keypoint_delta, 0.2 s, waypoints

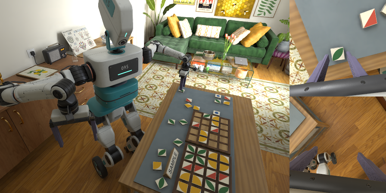R -271 577 498, 0 100 0, -96 0 -27, 128. L 340 766 1268, 0 100 0, -49 0 -87, 55. Base. Camera 818, 1 57 82, 100 -2 0

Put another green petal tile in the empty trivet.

L500512499 B500500500
